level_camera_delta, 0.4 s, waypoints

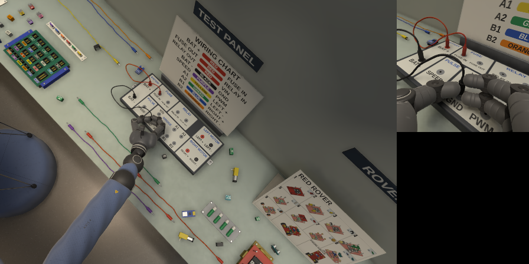R -22 1215 434, 22 45 87, 98 -7 -21, 2, tips 0 -15 159, 15 10 160, -15 9 160. Base. Camera 1277, 14 94 30, 99 -15 0

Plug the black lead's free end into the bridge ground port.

R500513497481500505498t500505497i500497498m500497499 B500500500
